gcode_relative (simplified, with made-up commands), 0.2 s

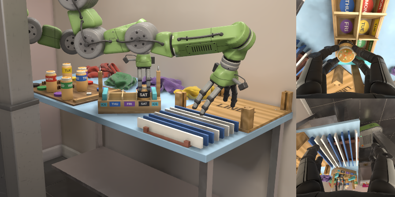R 289 -607 156, 11 33 -94, -95 31 0, 126, tips 18 -74 147, 18 74 147, -18 74 147, -18 -74 147. L 501 -165 114, 1 -1 -100, 80 60 0, 31, tips 19 23 146, 18 -24 147, -18 -23 147, -18 25 147. Base. Camera -864 -1131 532, 79 55 -27, 57 -82 0

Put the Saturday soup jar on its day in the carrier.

T2 G91 G1 X0.0 Y0.0 Z0.0 A0.0 B0.0 C0.0 S17.1
T2 M100 (thumb) 0.0 30.5 12.9
T2 M100 (index) 0.0 -42.6 21.5
T2 M100 (middle) 0.0 -43.5 22.1
T2 M100 (ring) 0.0 42.0 21.0
